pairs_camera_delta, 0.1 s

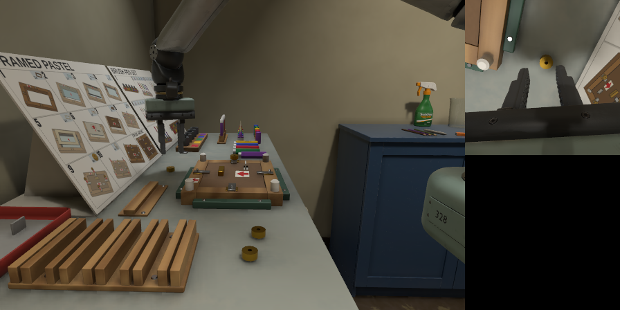R -150 -17 742, 0 97 23, -94 8 -34, 33. Base. Camera 219, 0 -97 -23

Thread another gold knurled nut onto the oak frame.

position x=-6 y=+14 z=+3 rotation rx=+0.3 ry=-19.1 rz=-4.1
